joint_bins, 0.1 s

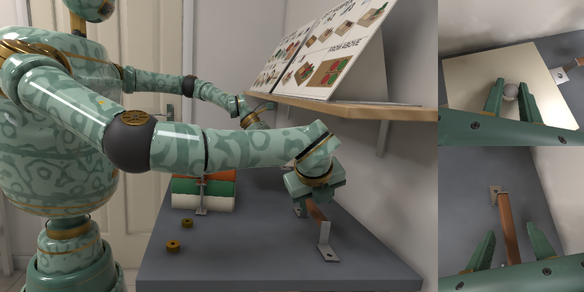R joints 73 36 -59 55 117 -73 -69, 678 -245 84, 36 56 -75, 91 -4 41, 50. L joints 95 25 -100 84 69 -48 59, 662 49 124, 63 -36 -69, -50 -87 -1, 23. Torso joints 324. Base. Camera 415 -803 335, 6 97 -22, 100 -6 4

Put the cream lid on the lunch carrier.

128 128 128 129 128 128 128 116 137 131 130 137 138 119 131 0 128 128 128 128
